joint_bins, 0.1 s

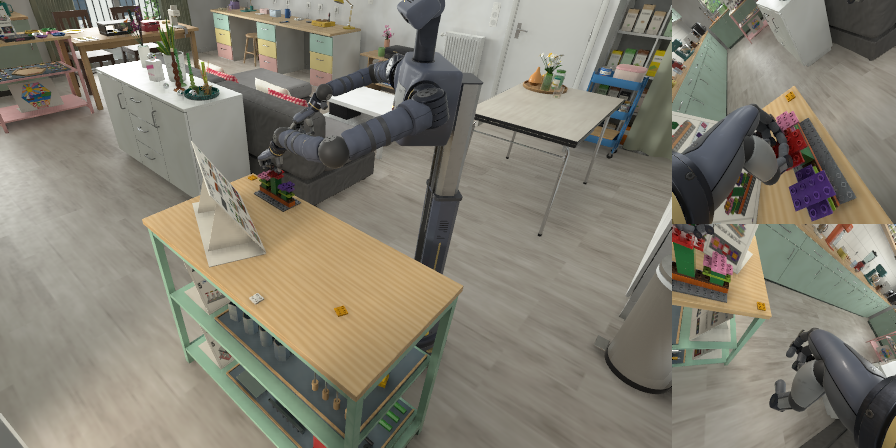R joints 18 74 -35 120 46 -53 39, 471 -331 144, 0 0 -100, 99 14 0, 25, tips 17 19 106, 16 75 108, 6 44 75, -10 40 66, -21 39 60. L joints 72 22 -92 81 69 -42 18, 577 -28 119, -6 -6 -100, -67 75 0, 0, tips 18 -39 105, 20 -50 106, 6 -43 74, -10 -40 66, -21 -39 59. Torso joints 831. Base. Camera 448 1439 893, -7 -82 -57, -100 6 3

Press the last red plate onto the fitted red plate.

128 128 128 128 128 128 128 66 128 128 128 128 128 128 128 128 128 128 128 128 128 128 128 129 129 129 130 128 127 129 0 128 127 128 128 128 128 128 128 128 128 128 128 128 128 128 128 128 128 128
